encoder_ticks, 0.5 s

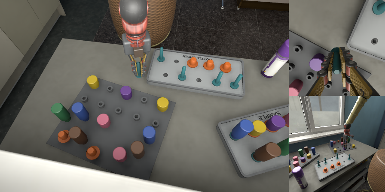R joints -22 14 37 98 -2 30 -9, 508 187 108, 2 -1 -100, -53 85 -2, 14. Torso joints 337. Base. Camera 932 406 711, -46 -22 -86, -37 93 -4
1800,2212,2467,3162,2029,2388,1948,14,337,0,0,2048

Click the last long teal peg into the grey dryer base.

1664,2203,2489,3188,2048,2352,2061,8,337,0,0,2048
